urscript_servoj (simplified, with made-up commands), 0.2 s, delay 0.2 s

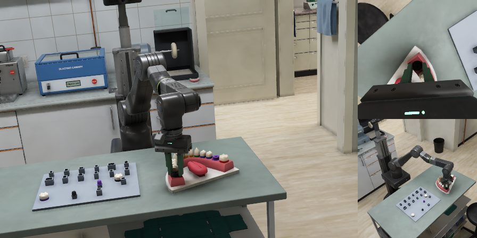R joints -16 59 33 0 88 42, 754 129 938, 0 0 -100, -44 -90 0, 26. Torso joints 377. Base. Camera 2191 44 1567, -95 7 -30, 10 99 -8
servoj([-0.2770, 1.0268, 0.5699, -0.0018, 1.5444, 0.7330])
rq_move(196)
set_torso([0.377])
set_base([0.000, 0.000, 0.0000])

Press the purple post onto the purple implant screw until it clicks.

servoj([-0.2650, 0.9985, 0.5197, -0.0020, 1.6219, 0.6860])
rq_move(189)
set_base([0.000, 0.000, 0.0004])
